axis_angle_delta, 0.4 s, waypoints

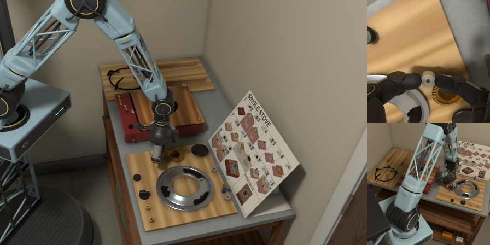R 570 236 53, 0 2 -100, -15 99 2, 20, tips 0 -24 157, 30 103 172, 0 19 160, -30 103 173. Base. Camera 999 -851 1247, -23 72 -65, 93 37 8

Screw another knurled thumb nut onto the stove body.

position: 1.3 3.9 5.7; rotation: 0.03 -0.05 -1.00 2.9; gripper: 0.4; thumb: 0.0 0.7 -0.3; index: 0.0 -0.7 0.3; middle: 0.0 -1.2 -0.5; ring: 0.0 -0.6 0.3
